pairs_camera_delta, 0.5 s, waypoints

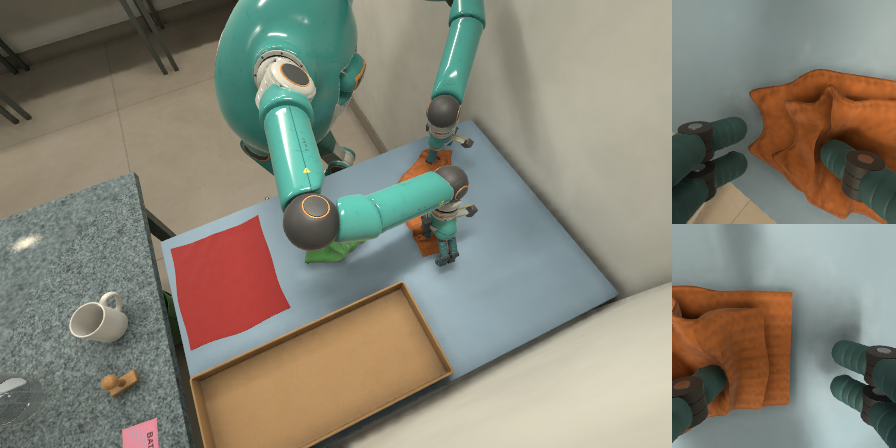R 252 59 860, 12 60 79, 31 74 -60, 62, tips 0 -43 144, 12 36 147, -12 36 147. L 303 -218 992, 26 15 95, -52 85 1, 43, tips 0 30 144, 12 -30 147, -12 -30 146. Base. Camera 833, -5 -45 -89

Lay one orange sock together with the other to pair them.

R: position x=+1 y=+5 z=-3 rotation rx=-0.3 ry=-0.1 rz=+0.1 grip=+1 thumb thumb_x=+0 thumb_y=+1 thumb_z=+3 index index_x=+0 index_y=+0 index_z=+0 middle middle_x=+0 middle_y=+0 middle_z=+0 | L: position x=+4 y=-6 z=+2 rotation rx=+1.9 ry=+1.0 rz=-0.6 grip=+12 thumb thumb_x=+0 thumb_y=+12 thumb_z=+3 index index_x=+0 index_y=+0 index_z=+0 middle middle_x=+0 middle_y=+0 middle_z=+0 | base forward=+0 left=+0 turn_left=+0.0
